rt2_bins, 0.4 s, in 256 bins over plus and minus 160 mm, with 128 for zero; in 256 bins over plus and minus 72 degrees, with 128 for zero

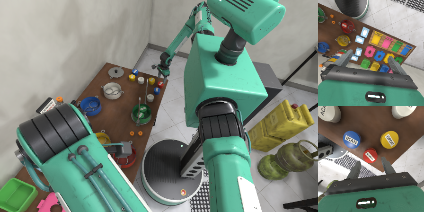R 221 -505 843, 1 0 -100, 58 -81 0, 64. L 427 402 1314, 1 1 -100, 0 100 1, 110. Base. Camera 303 505 1747, -7 -62 -78, -99 -6 13

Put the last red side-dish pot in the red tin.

0 128 130 98 128 128 127 108 128 128 128 128 128 128 0 128 128 128
